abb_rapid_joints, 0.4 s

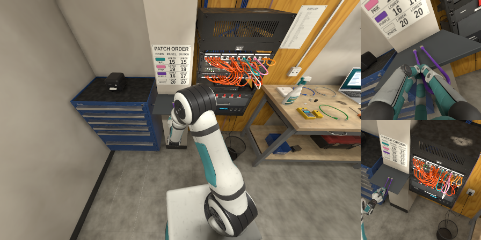R joints -22 37 127 32 -69 163, 673 118 990, 98 -14 -13, -14 -12 -98, 1, tips 0 -10 148, 9 -3 151, 6 6 151, -4 6 151, -8 -4 150. Torso joints 675. Base. Camera 22 176 1622, 68 -10 -73, -15 -99 0
MoveAbsJ [-22.4,37.1,126.7,32.4,-68.9,163.3], vmax, fine, tool0;
g_MoveTo 1.1;
Set_thumb [0.0,-10.0,147.8];
Set_index [9.3,-2.7,151.5];
Set_middle [5.5,6.4,151.0];
Set_ring [-4.2,5.7,150.6];
Set_little [-8.3,-3.8,150.2];
Set_torso [675.3];
Set_base [0.0,0.0,0.0];

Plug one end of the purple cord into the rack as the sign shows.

MoveAbsJ [-22.5,26.7,130.9,34.8,-62.7,155.4], vmax, fine, tool0;
g_MoveTo 60.0;
Set_thumb [0.0,25.3,118.8];
Set_index [-42.1,13.6,99.8];
Set_middle [-26.0,-35.5,100.1];
Set_ring [26.8,-36.6,100.3];
Set_little [38.4,12.7,100.6];
Set_base [0.2,0.0,0.0];
